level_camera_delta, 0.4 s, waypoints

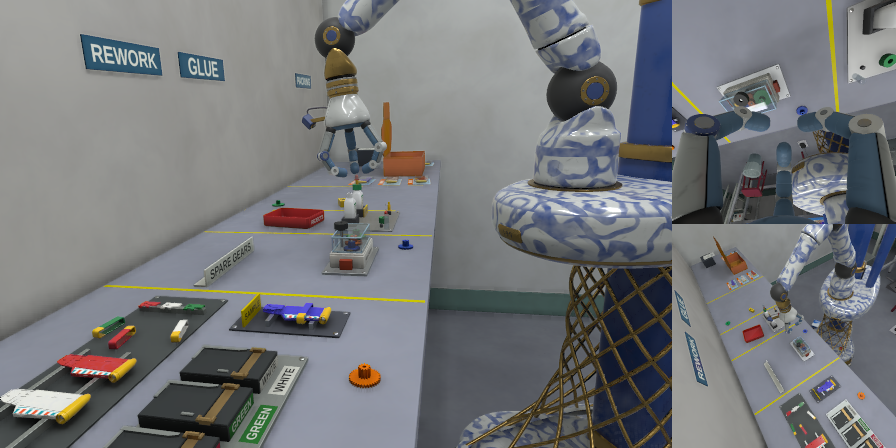R 32 130 898, 11 99 -7, 88 -7 47, 34, tips 0 -25 133, 21 12 132, -21 12 132. Base. Camera 282, -1 25 97, 100 4 0

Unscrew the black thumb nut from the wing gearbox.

R463483434509515513501t500501500i500500500m500500500
